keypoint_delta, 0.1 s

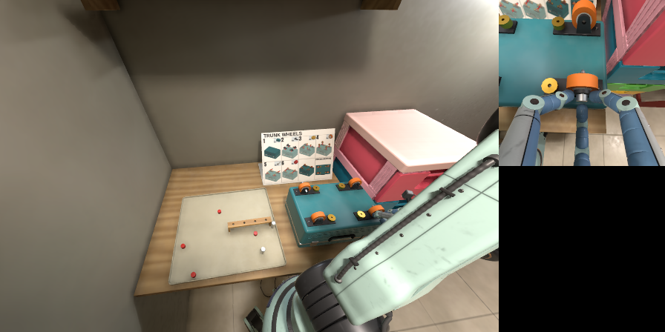R 492 565 311, -8 79 61, 92 30 -26, 19, tips 0 -22 146, 17 12 146, -8 5 141. Base. Camera 757, 0 69 72, 100 0 0

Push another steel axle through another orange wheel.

R501500497496499500504501498t500501500i501500500m500500500 B500500500
